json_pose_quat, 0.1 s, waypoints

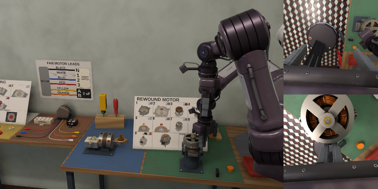R 400 -158 954, 0 0 -100, -30 -95 0, 8. L 343 21 1227, 0 0 -100, 41 -91 0, 110. Base. Camera 20 895 1606, 54 -77 -35, -82 -57 0
{"right": {"position": [0.400, -0.158, 0.954], "rotation": [0.001, 0.988, -0.152, -0.001], "gripper": 0.008}, "left": {"position": [0.343, 0.021, 1.227], "rotation": [0.001, -0.978, -0.208, 0.000], "gripper": 0.110}, "base": [0.000, 0.000, 0.000]}

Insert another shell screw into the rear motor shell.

{"right": {"position": [0.400, -0.159, 0.950], "gripper": 0.005}, "left": {"rotation": [0.002, -0.979, -0.203, 0.000]}}
